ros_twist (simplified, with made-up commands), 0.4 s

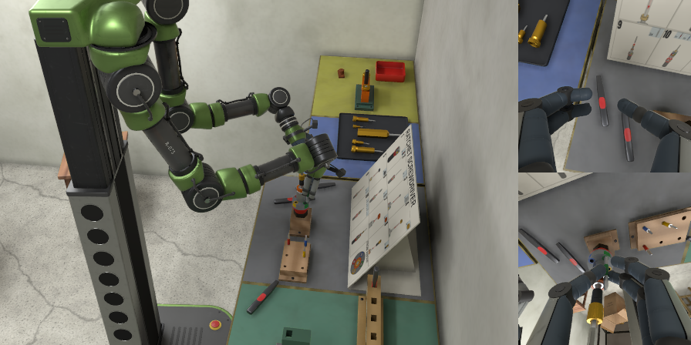R 498 64 1023, -16 9 -98, -27 -96 -4, 3, tips 0 -7 145, 12 17 146, -12 9 146. L 521 280 984, 58 0 -82, 0 -100 0, 32, tips 0 25 130, 12 -24 131, -12 -24 131. Base. Camera 424 -1361 2223, -4 78 -62, 100 4 -2

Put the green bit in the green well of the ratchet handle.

right_twist: {linear: {x: -0.002, y: 0.004, z: -0.004}, angular: {x: 0.00, y: 0.00, z: 0.00}}
right_gripper: {position: 0.000}
right_thumb: {thumb_x: 0.000, thumb_y: 0.000, thumb_z: 0.000}
right_index: {index_x: 0.000, index_y: 0.000, index_z: 0.000}
right_middle: {middle_x: 0.000, middle_y: 0.000, middle_z: 0.000}
left_twist: {linear: {x: 0.000, y: 0.000, z: 0.000}, angular: {x: 0.00, y: 0.00, z: 0.00}}
left_gripper: {position: 0.032}
left_thumb: {thumb_x: 0.000, thumb_y: 0.000, thumb_z: 0.000}
left_index: {index_x: 0.000, index_y: 0.000, index_z: 0.000}
left_middle: {middle_x: 0.000, middle_y: 0.000, middle_z: 0.000}
cmd_vel: {linear: {x: 0.000, y: 0.000}, angular: {z: 0.000}}
